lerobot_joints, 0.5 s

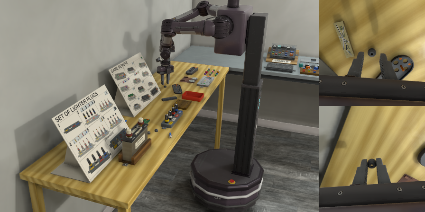R joints 97 31 -125 68 -63 17 4, 586 -268 906, 0 -1 -100, -81 -58 0, 17. L joints 88 6 -121 77 -59 5 127, 484 19 836, 0 0 -100, -58 -81 0, 32. Torso joints 785. Base. Camera -382 2179 1661, 36 -85 -40, -92 -39 1
{"right_j1.pos": 97.3, "right_j2.pos": 31.0, "right_j3.pos": -125.0, "right_j4.pos": 68.3, "right_j5.pos": -62.8, "right_j6.pos": 16.6, "right_j7.pos": 3.7, "right_grip.pos": 15, "left_j1.pos": 88.2, "left_j2.pos": 6.3, "left_j3.pos": -121.0, "left_j4.pos": 77.1, "left_j5.pos": -59.3, "left_j6.pos": 4.7, "left_j7.pos": 127.2, "left_grip.pos": 29, "t1.pos": 785.4, "forward.pos": 0.0, "left.pos": 0.0, "turn_left.pos": 0.0}

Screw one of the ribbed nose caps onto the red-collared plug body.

{"right_j1.pos": 97.3, "right_j2.pos": 31.0, "right_j3.pos": -125.0, "right_j4.pos": 68.3, "right_j5.pos": -62.7, "right_j6.pos": 16.5, "right_j7.pos": 3.8, "right_grip.pos": 12, "left_j1.pos": 85.4, "left_j2.pos": 5.7, "left_j3.pos": -121.8, "left_j4.pos": 74.5, "left_j5.pos": -57.4, "left_j6.pos": 3.6, "left_j7.pos": 126.2, "left_grip.pos": 29, "t1.pos": 785.5, "forward.pos": 0.0, "left.pos": 0.1, "turn_left.pos": 0.0}
